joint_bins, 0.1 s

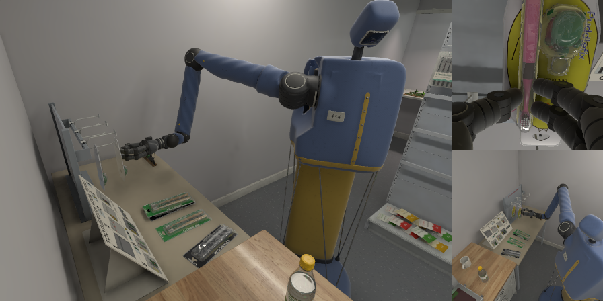R joints 50 112 -126 106 76 -23 -2, 331 -1002 1048, 81 -58 2, 58 81 0, 9, tips 0 -17 176, 15 15 178, -15 15 178. Torso joints 749. Base. Camera 1246 -245 1582, -87 -23 -43, -26 96 2

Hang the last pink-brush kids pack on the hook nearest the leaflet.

131 127 128 126 125 128 129 0 128 128 128 128 128 128 128 128 128 128 128 128 128
